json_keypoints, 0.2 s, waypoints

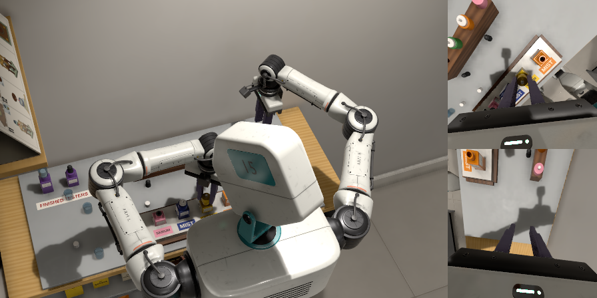R 569 -250 159, 0 0 -100, 100 0 0, 40. L 399 -4 99, 0 0 -100, -64 -77 0, 27. Base. Camera -544 404 1728, 54 -26 -80, -35 -94 7
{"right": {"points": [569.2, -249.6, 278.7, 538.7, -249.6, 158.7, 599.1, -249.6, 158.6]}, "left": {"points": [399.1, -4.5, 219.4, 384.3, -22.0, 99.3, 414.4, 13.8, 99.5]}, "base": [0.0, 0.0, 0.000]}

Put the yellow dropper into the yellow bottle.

{"left": {"points": [398.9, -4.4, 209.5, 387.6, -18.2, 89.4, 411.1, 9.8, 89.5]}, "base": [0.0, 0.2, 0.000]}
